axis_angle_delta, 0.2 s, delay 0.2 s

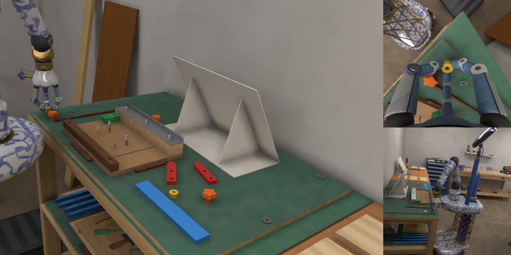R 328 246 43, 1 1 -100, 96 27 1, 18, tips 0 -17 146, 15 9 146, -15 8 146. Base. Camera -131 -1149 593, 59 70 -39, 78 -62 8

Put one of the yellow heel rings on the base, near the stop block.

position: 1.3 -4.7 4.8; rotation: -0.89 0.43 -0.13 0.1; gripper: 0.3; thumb: 0.0 0.7 -0.3; index: -1.0 -0.6 -0.5; middle: 1.0 -0.6 -0.5
